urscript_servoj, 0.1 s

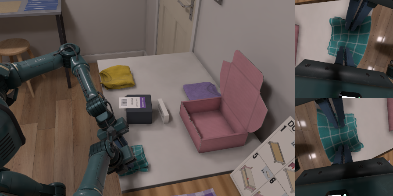R joints 98 36 -110 113 -117 50 -6, 492 -52 20, 44 32 -84, 88 1 47, 6. L joints 92 32 -102 110 61 -55 -6, 494 24 21, 44 -34 -83, -89 -1 -46, 7. Torso joints 255. Base. Camera 384 -684 830, 20 76 -61, 97 -23 3
servoj([1.7030, 0.6196, -1.9117, 1.9639, -2.0440, 0.8788, -0.1040]) # right
rq_move(241) # right
servoj([1.5982, 0.5617, -1.7867, 1.9190, 1.0709, -0.9561, -0.0991]) # left
rq_move(240) # left
set_torso([0.255])
set_base([0.000, 0.000, 0.0000])

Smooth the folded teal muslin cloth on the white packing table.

servoj([1.6921, 0.6180, -1.9168, 1.9819, -2.0487, 0.8896, -0.0849]) # right
rq_move(234) # right
servoj([1.5881, 0.5669, -1.7961, 1.9395, 1.0673, -0.9667, -0.0845]) # left
rq_move(233) # left
set_torso([0.253])
set_base([0.000, 0.000, 0.0001])
